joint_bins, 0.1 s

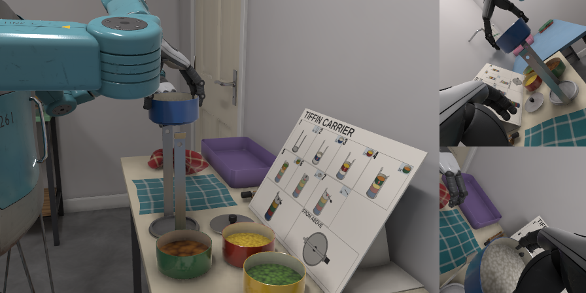R joints 94 -3 -74 100 55 -94 67, 416 132 1084, -1 -1 -100, 87 49 -1, 96, tips 16 -9 123, 22 111 120, 5 110 124. L joints 0 54 28 109 100 -83 -49, 399 385 986, 15 -21 -97, -54 80 -26, 60, tips 15 -9 125, 21 -84 125, 4 -84 125. Torso joints 307. Base. Camera 439 -757 1232, 9 96 -27, 100 -9 2

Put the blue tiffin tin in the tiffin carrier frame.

129 128 125 128 129 130 130 237 128 128 128 128 128 128 128 128 128 128 128 128 128 128 128 128 161 128 128 128 128 128 128 128 128 128 128 128 128 128
